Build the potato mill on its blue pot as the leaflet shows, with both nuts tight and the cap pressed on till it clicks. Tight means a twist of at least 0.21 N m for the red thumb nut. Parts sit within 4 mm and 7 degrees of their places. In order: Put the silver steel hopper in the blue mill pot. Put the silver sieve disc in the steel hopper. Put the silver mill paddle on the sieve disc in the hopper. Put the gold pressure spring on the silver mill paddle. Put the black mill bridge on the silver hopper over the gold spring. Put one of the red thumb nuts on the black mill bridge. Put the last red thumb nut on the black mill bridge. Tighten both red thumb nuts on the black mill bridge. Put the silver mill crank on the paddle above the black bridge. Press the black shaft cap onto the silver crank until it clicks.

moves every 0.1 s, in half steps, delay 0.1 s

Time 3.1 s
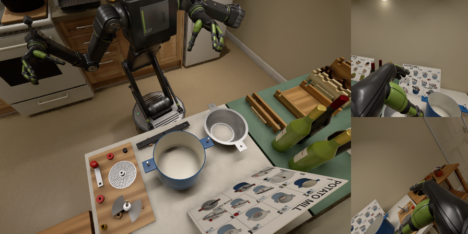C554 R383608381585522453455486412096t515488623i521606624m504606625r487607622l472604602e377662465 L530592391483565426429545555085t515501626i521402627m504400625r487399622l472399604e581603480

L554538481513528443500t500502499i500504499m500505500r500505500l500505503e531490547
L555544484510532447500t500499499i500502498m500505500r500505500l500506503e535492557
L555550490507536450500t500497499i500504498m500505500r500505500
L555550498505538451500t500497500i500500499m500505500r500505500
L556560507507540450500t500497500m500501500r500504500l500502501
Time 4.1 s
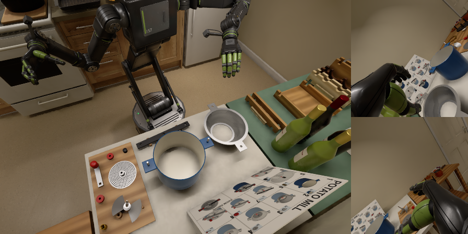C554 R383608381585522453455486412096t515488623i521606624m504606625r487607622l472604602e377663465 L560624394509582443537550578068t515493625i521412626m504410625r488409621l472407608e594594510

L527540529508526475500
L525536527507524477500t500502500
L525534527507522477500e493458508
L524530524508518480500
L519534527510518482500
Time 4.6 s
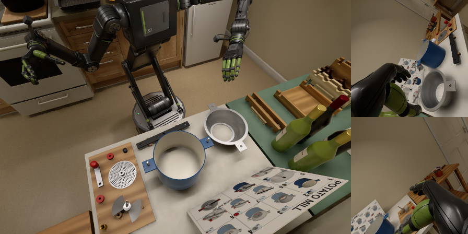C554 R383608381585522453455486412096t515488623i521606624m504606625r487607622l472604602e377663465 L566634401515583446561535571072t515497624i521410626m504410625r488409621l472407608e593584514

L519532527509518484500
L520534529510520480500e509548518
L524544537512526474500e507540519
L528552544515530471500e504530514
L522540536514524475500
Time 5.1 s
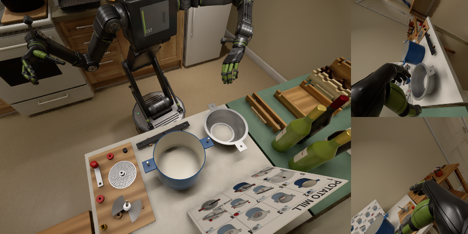C554 R383608381585522453455486412096t515488623i521606624m504606625r487607622l472604602e377662465 L572644410520585451579515559072t515497624i521410626m504410625r488409621l472407608e595595519

L514522521509514484500
L505512510
L501504503503502499500
hold
hold
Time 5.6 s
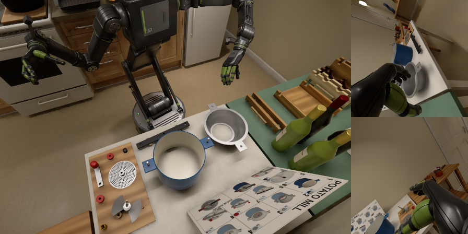C554 R383608381585522453455486412096t515488623i521606624m504606625r487607622l472604602e377662465 L574647412523585454584507554072t515497624i521410626m504410625r488409621l472407608e595596519

hold
R504498501
R507502498502498501500
R513506493504496499500
R520510489504494499500e503504490
R529514486506494500500e507506485
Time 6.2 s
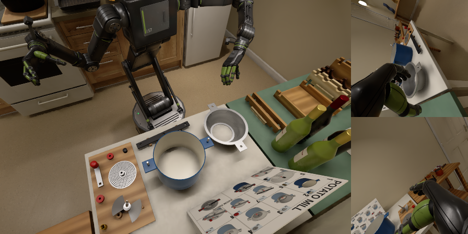C554 R386609379587523455457488410096t515488623i521606624m504606625r487607622l472604602e377663464 L574647412523585454584507554072t515497624i521410626m504410625r488409621l472407608e595596519

R536518484509492499500e505506485
R541522481511490499500e505504485
R548524481513488500500e506504481 L501498503
R554526481512486502500e508504480
R562530481515484500500e509504478
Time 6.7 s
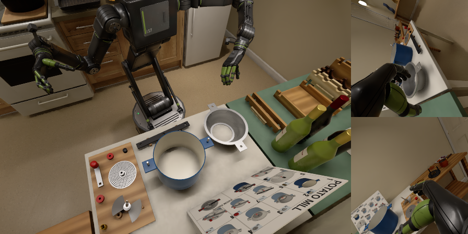C554 R396615375590526465465497406096t515488623i521606624m504606625r487607622l472604602e379664459 L574647412523586454584507554072t515497624i521410626m504410625r488409621l472407608e595596519

R570532482516482501500e510504474
R576532484516482503500e511504472
R582534485517482505500e513504471
R586536491519480506500e514504469
R593536497519478508500e514502467
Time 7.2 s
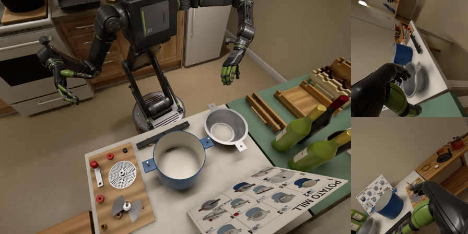C554 R417625371594532486481512402096t515488623i521606624m504606625r487607622l472604602e382665452 L574647412523586454584507554072t515497624i521410626m504410625r488409621l472407608e595596519

R594536502518478510500e514502467
R598538507517478512500e517502465
R598538514519478514500e518502464
R599538520518478516500e520500462
R597536526516478515500e522500463
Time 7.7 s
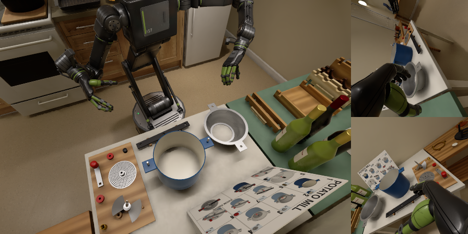C554 R443637374590542512500528404096t515488623i521606624m504606625r487607622l472604602e387666442 L574647412523586454584507554072t515497624i521410626m504410625r488409621l472407608e595596519

R597536532514480517500e524500463
R593532537514480517500e530502463
R594528542512480514500e538502464
R597524545511482512500e545504464
R602516548509484511500e554506462
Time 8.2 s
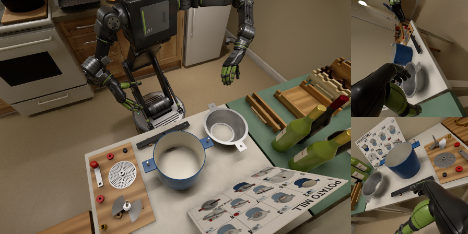C554 R469647384578552535513542410096t515488623i521606624m504606625r487607622l472604602e397666432 L574647412523586454584507554072t515497624i521410626m504410625r488409621l472407608e595596519

R604508551506484508500e564504461
R606500556504482508500e573502462
R605492562502482507500e575498460
R601486567498482506500e576492463
R595484571494484506500e578488463
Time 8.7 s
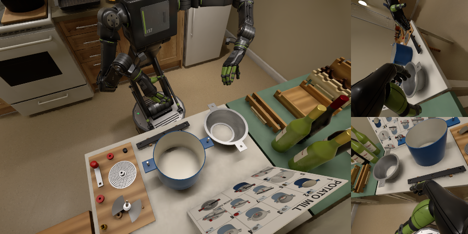C554 R498649399567556549523547415096t515488623i521606624m504606625r487607622l472604602e416666422 L574647412523586454584507554072t515497624i521410626m504410625r488409621l472407608e595596519

R588482575491484508500e578482465
R581480577487484509500e577476467
R572480579485484508500e575472469
R562484578483486507500e571468472
R554486575479488506500e569464473
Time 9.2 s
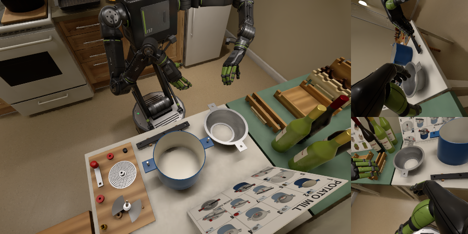C554 R520645420554566551532540414096t515488623i521606624m504606625r487607622l472604602e437659413 L575648412523586454584507554072t515497624i521410626m504410625r488409621l472407608e595596519

R545486572477488506500e566462476
R537488570475490505500e563458480
R530492566474490504500e558456482
R524496560472492502500e553456485
R518500551472492502500e548458488
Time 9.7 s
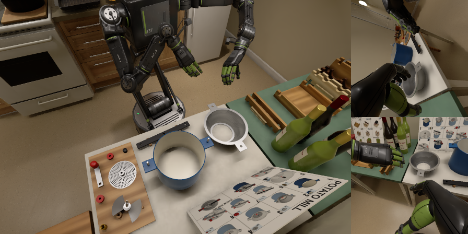C554 R531644438546580539539521410096t515488623i521606624m504606625r487607622l472604602e454648408 L575647413523586454584507554072t515497624i521410626m504410625r488409621l472407608e595596519

R513500546475492501500e545456491
R510502543475494501500e542456492
R505504537473496498500e540456493
R503504530473496498500e535458494
R503506524475494499500e530462497
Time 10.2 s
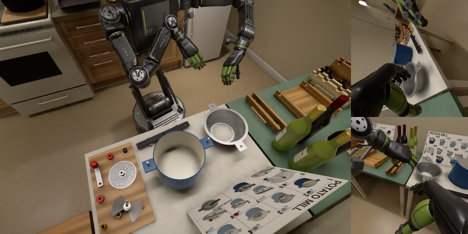C554 R535645448545587519544498410096t515488623i521606624m504606625r487607622l472604602e465636406 L575648412523586454584507554072t515497624i521410626m504410625r488409621l472407608e595596519

R500506519478496497500e526464498
R499506516480496496500e523468499
R498504514482496497500e521470500
R496504511484498497500e520472502
R496504507486498498500e516476503
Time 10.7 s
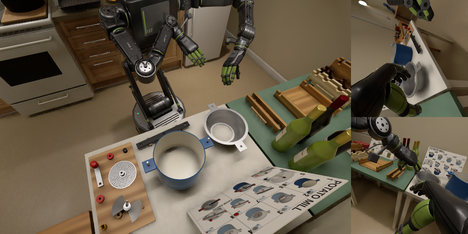C554 R536647452547588504547479414096t515488623i521606624m504606625r487607622l472604602e471627406 L575647412523586454584507554072t515497624i521410626m504410625r488409621l472407608e595596519

R496502505488498498500e512482502
R497502503490498497500
R497500501492498498500
R497500501494498498500e506488502
hold
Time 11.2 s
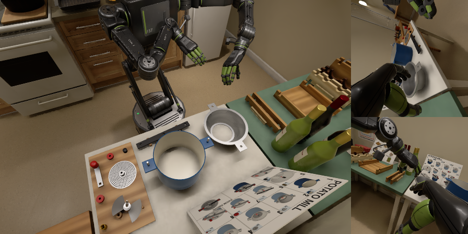C554 R536648453548587496548470418096t515488623i521606624m504606625r487607622l472604602e474624406 L575647412523586454584507554072t515497624i521410626m504410625r488409621l472407608e595596519

hold
hold
R496498501
Rt500509501i500491501m500491500r500491500l500493504
Rt500507502i500496501m500498500r500494500l500496502
Rt500503501i500498501m500498500r500499500l500499501
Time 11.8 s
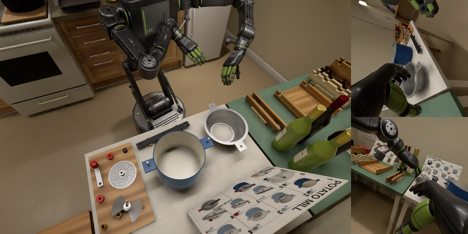C554 R536648453549587496548469418091t515494624i521599625m504601625r488600622l472599605e474623406 L575647412523586454584507554072t515497624i521410626m504410625r488409621l472407608e595596519

Rt500504500i500496500m500495500r500496500l500497501
Rt500503500i500495500m500495500
Rm500495500l500499501
Rt500506501i500498500l500500501
Rt501522501i500490501m500494500
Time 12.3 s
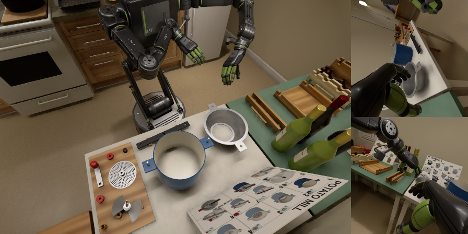C554 R536648453549587496548469418082t515498625i521596626m504596625r488596622l472598606e474623406 L575647412523586454584507554072t515497624i521410626m504410625r488409621l472407608e595596519

Rt500501500i500499500m500499500
Rt500508500i500495500m500496500
Rt499488498i500505499m500502500
hold
hold
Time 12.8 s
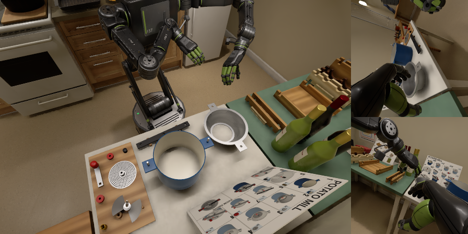C554 R536648453549587496548469418077t515502625i521594625m504594625r488596622l472595607e474623406 L575647412523586454584507554072t515497624i521410626m504410625r488409621l472407608e595596519

hold
hold
R496496501
hold
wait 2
B502500499
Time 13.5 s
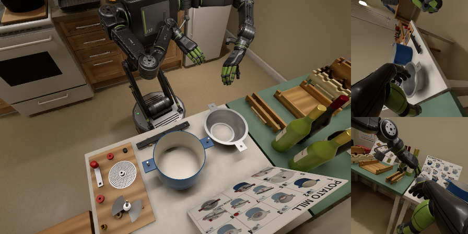C554 R535648453549587496548469418081t514498624i521595625m504595625r488596622l472595607e474623406 L575647412523586454584507554072t515497624i521410626m504410625r488409621l472407608e595596519

B508498496
B518496491
B529494486
B539492481
B546491477
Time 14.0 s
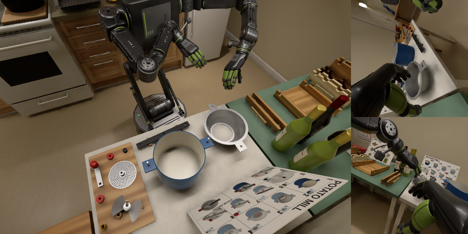C554 R537647440549587493545469416081t514498624i521595625m504595625r488596622l472595607e474623394 L575647398521585452586507551072t515497624i521410626m504410625r488409621l472407608e600596502

R499500496 B550490475
B552489474
B552489474
B550489475
L495496503 B546490477
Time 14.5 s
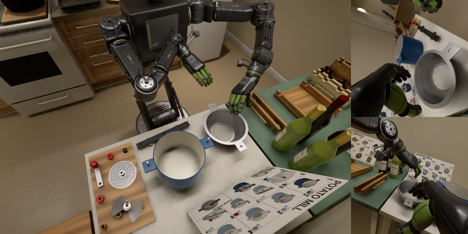C554 R541648406547587489536469412081t514498624i521595625m504595625r488596622l472595607e474623368 L575648360517586451590507542072t515497624i521410626m504410625r488409621l472407608e610596463

B539492481
B530494485
B520496490
B510498495
hold
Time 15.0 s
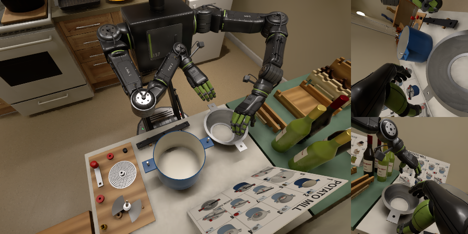C554 R542648388547587487532469410082t514498624i521595625m504595625r488596622l472595607e473623354 L573648341514586450592507538072t515497624i521410626m504410625r488409621l472407608e613596443

hold
hold
hold
hold
hold
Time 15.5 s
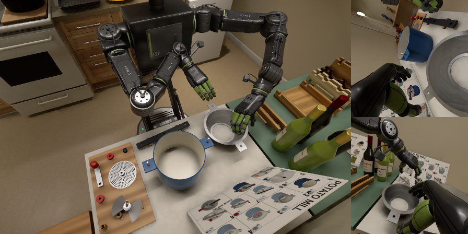C554 R542648389547587487532469410082t514498624i521595625m504595625r488596622l472595607e473623354 L573648342514586450592507538072t515497624i521410626m504410625r488409621l472407608e613596443

hold
hold
hold
R504502498501500506500 L498500496508500503500
R513506495504500517500 L502506486518500504500
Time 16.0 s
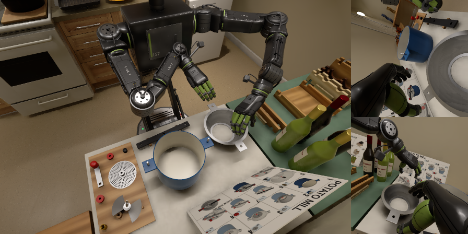C554 R542648389545588487533470410082t514498624i521595625m504595625r488596622l472595607e473623354 L573648342514587452592507538072t515497624i521410626m504410625r488409621l472407608e613596442

R525514493509500531500e523482507 L505516472533500508500
R533522492511500542500e535460508 L508522465545500513500
R537528490513500546500e541446511 L508528461549500514500
R537530492513500546500e543442515 L506530464549500514500
R527524495510500535500e534458516 L503522474537498510500
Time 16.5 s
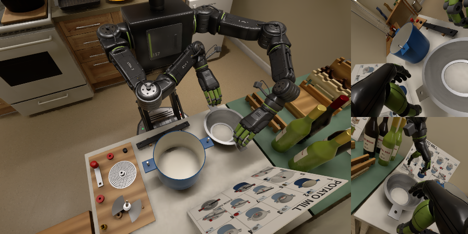C554 R550655386510599497539493408082t514498624i521595625m504595625r488596622l472595607e482613357 L575655334503599489592502539072t515497624i521410626m504410625r488409621l472407608e602598419

R514514498505500523500e521474510 L502514484523498507500
R504506500e509488505 L501506494510500501500
R500500502500498502500
hold
hold
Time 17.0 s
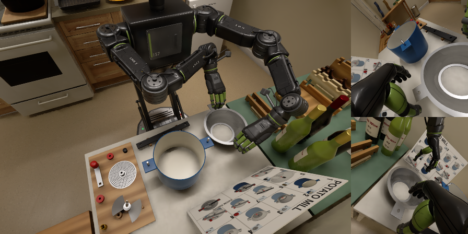C554 R552658386500600500540500408082t514498624i521595625m504595625r488596622l472595607e485610359 L575657332500600500592500539072t515497624i521410626m504410625r488409621l472407608e597600412

hold
hold
L496496502
hold
L496496502
L496496502
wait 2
R498504502t501504500i500498500m500499500r500497500l500499500 L498506504t500495500i500504500m500505500r500505500l501504501
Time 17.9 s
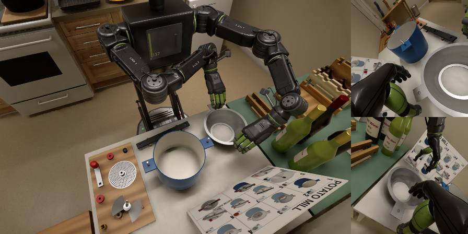C554 R552658386500600500540500408082t514498624i521595625m504595625r488596622l472595607e485610359 L575657332500600500592500539072t515497624i521410626m504410625r488409621l472407608e597600412

R498514500500502500500t501509501i500496501m500498500r500495500l500498501 L498516504
R498526498t500503500i500498500m500499500r500495500 L498528504500502500500t500498500i500501500m500501500r500504500l500504501
R496536498t500507500i500496500m500497500 L496536504t500494500i500503500m500501500
R496540498t500501500i500501500m500499500 L496538504t500499500i500499500
R498536498t500507500i500497500m500497500 L498532504t500495500i500503500m500502500
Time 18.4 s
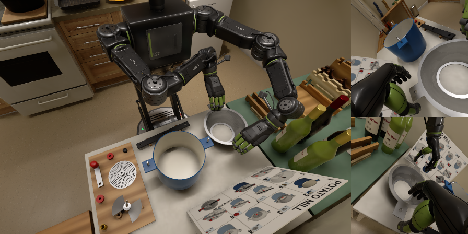C554 R552664385500600500539500408070t515506624i521591626m504593625r488591622l472593608e484614359 L575664332500600500592500539062t515491624i521414626m504414625r488414621l472412609e596604412

R498532500t500497500i500499500 L498524504t500502500i500501500m500501500
R498526502e496526504 L498514502i500501500
R498518502i500501500e494530503 Lt500502500
R498510500500502498500t500504500i500496500m500495500r500495500l500495501e496524504 Lt500495500i500505500m500505500r500505500l500505500
R498504500t500504500e496514502 Lt500495500
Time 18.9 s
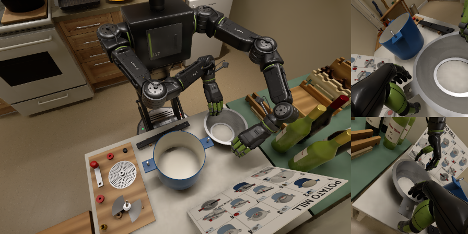C554 R552672385500600500539500408071t515504625i521590626m504590625r488591622l472592608e484620360 L575669333500600500592500538061t515491624i521415626m504415625r488414622l472413609e596607412

Rt500504500i500496500m500495500r500495500l500494501 Lt500495500i500505500m500505500r500505500l500504500
Rt500504500i500496500m500495500r500495500l500494500 L498498502t500496500i500505500m500505500r500505500l500504500
Ri500496500m500495500r500495500 Lt500496500i500505500m500505500r500505500l500504500
Rt500504500i500496500m500495500r500495500l500496500 Lt500496500i500505500m500505500r500505500l500504500
Rt500504500i500495500m500495500r500501500l500495500 Lt500496500i500506500m500505500r500505500l500504500
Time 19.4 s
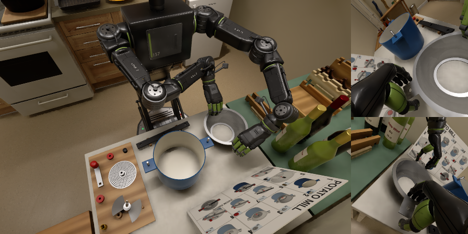C554 R552673385500600500539500408056t515511625i521583626m504582625r488583622l473582609e483621360 L575669333500600500592500539045t515484624i521424626m504424625r488423622l472421609e596607412

Rt500504500i500495500m500501500r500501500l500495500 Lt500496500i500506500m500505500r500505500l500504500
Rt500504500i500495500l500495500 Lt500496500i500506500m500505500r500505500l500504500
Rt500500499i500499500m500499500l500498500 Lt500501500i500500499m500505500r500505500l500504500
Rt500505499i500497499m500496499r500499500 Lt500496499i500503499m500501499r500506500l500507500
Rt501511499i500494499m500495499 Lt500490498i500505499m500501499
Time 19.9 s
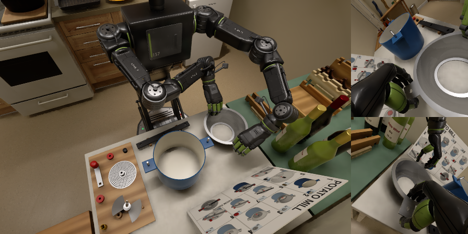C554 R552673385500600500539500408051t515514624i521579626m504581626r488583622l472576609e483621360 L575669333500600500592500538038t515482625i521429625m504430626r488431622l472427609e596607412

Rt501514499i500492499m500495499r500498500 Lt501484497i500508499m500502499
hold
R496496502t501514498i500491499m500494499r500498500l500499500 Lt500487498m500503499l500501500
R496488500 L496488502t500488498m500504499
R496476500 L496476502r500502499
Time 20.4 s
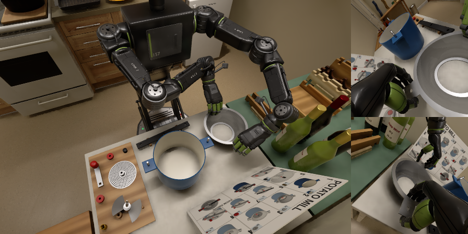C554 R552672385500600500539500408048t515516624i521578625m504579625r488582622l472575609e483621360 L575669333500600500592500539036t516480624i521429626m504429625r487433622l472433609e596607412

R491454495500496500500l500499500 L496452500500498500500t500487498e502472500
R479436490500492500500 L494434497500494500500t501486497i499509498r500502499
R466422482500486500500e466452464 L491418493500486500500
R453416473500480502500e451422454 L489410491500480500500
R444410463500474502500e433420452 L487406488500476500500t500486497i500509498
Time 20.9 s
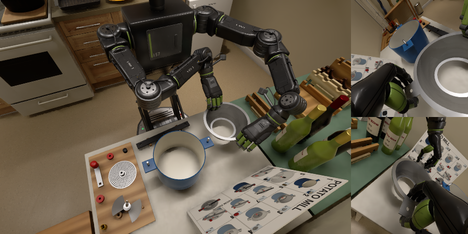C554 R546655381500600499548499412048t515516624i521578625m504579625r488582622l472574609e476609353 L574652331500600500588500547035t516479624i521429626m504429625r487434621l472433609e598597414

R438410459500472500500e415438454 L485408490500472500500
R435414454502470500500e400454457 L483410490500468500500
R431414450500466502500 L483410490500466500500
R430416444500464502500 L481414492500466500500
R430424442500464502500 L478422496500466500500
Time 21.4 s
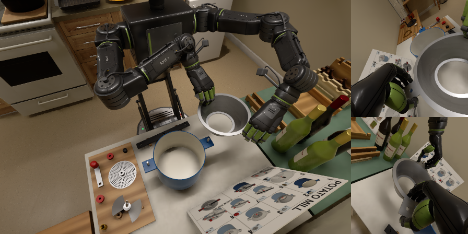C554 R527630366500600500574500433048t516516624i521578625m504579625r488582622l472574609e448596342 L570627328500600500568500573035t515479624i521429626m504429625r487434621l472433609e599582418

R432434440500466500500e384502493 L474432495500464500500
R433448438500464502500 L472444497500464500500e485450508
R433468434502464502500 L470464499500464500500m500505498r501499501e485452508
R437480433500464502500 L468476498498464500500e483454506
R441492433500462502500t499514498m500496500r500498500 L466490500500464502500
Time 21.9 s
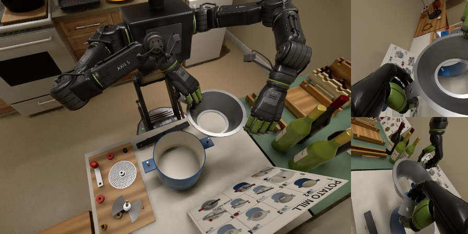C554 R511621350500600500591500458048t516515624i521578625m504579625r488581622l472574609e419598343 L563617327501600500542500591035t515479624i521429626m504429625r488434621l472433609e596569421

R445496433500462502500 L464494502500464502500r500501500
R447496432500464502500 L461496504500464500500
R451498432500464500500 L457494503502466500500
R453498432500462500500 L453494505502466502500
R456500431500462502500i500494499r500498500 L451498505500464500500
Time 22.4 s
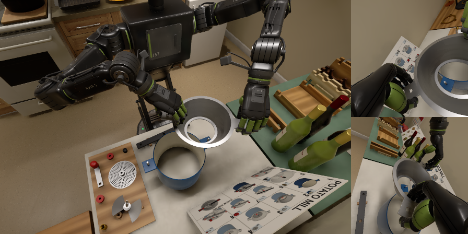C554 R496620331501600500600499491048t516514625i521576625m504577625r488580622l472574609e406603347 L554617327500600501510499600035t515479624i521429626m504429625r487434621l472433609e587558420

R460504431500462502500 L449504504500464500500e452468480
R465510434500462502500 L447508504500464502500e451478474
R467516432500462502500 L443516504500464502500e453488469
R473520437500464502500t498517498i500495500m500499500r500498500 L443522504500466500500e460504463
R478528445498468502500 L445528504500470500500e466516460
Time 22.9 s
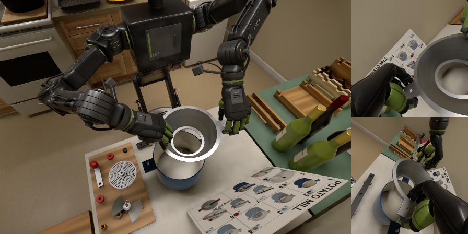C554 R484624311501600501597499524048t515513625i521576625m504577625r488578622l472574609e409605346 L541621327501600500475500597035t514479624i521429626m504429625r487434621l472433609e575552414

R487536458498472502500 L453534505500476502500e472526459
R495544473500480502500t500517497 L465542504500484502500t502486498e486534462
R503550488500488504500i500497499 L477550503502492502500e500544466
R508550501 L488550503e509548471
R509546507500496502500 L494548503e515552476
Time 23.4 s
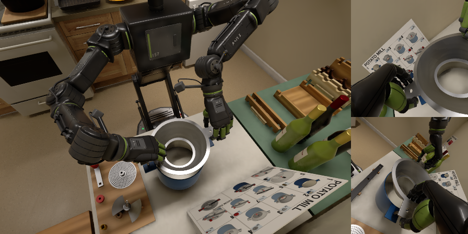C554 R480637303500600500593499538048t515512624i521575625m504577626r488578622l472574609e413609345 L534633327501600501461499592035t515479625i521429626m504429625r487435621l472433609e573560406

R509534509i500497500 L494534503e512542483
R509520507 L494520503e508530487
R509508509 L494508503e503518490
Le501510494
hold
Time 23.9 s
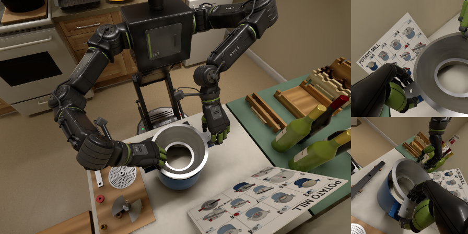C554 R480642303501600500592499538048t515512624i521575625m504577626r488578622l472574609e413611346 L534639327500600501462500592035t515479625i521429626m504429625r487435621l472433609e576566404

R509498507
hold
R509500509 L496498502
R509502509498500502500t501517498 L498500502498502500500
R509504511 L498504504
R509506511498500500500 L498506504496504500500
R509508511498500500500r500498499 L498508504
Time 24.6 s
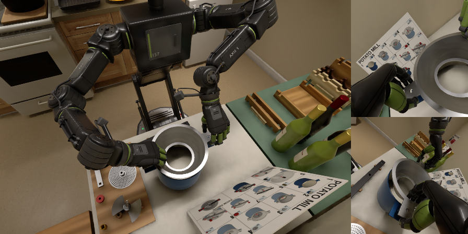C554 R480643304501600499593500538048t515513624i521575625m504577626r488578622l472574609e412612346 L535640327501600500462501592035t515479625i521429626m504429625r487435621l472433609e576567404

R509510511 L498508502
R509510509 L498508502
R509510507500500502500r500499500 L498508502e507522495
R509508507 L498508504e509528493
R509508509 L498508504e507524493
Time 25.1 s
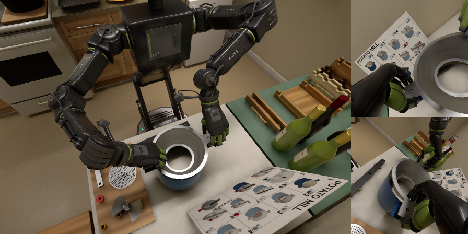C554 R480647304501600498593499537048t515513624i521575625m504577626r488578622l472574609e411614347 L535643327501600498463502593035t515479625i521429626m504429625r487435621l472433609e578571403

R509510507 L496508502
R509512507 L496508502
R509510507 L496508504
R509508507 L496508504
R509508507 L496508502
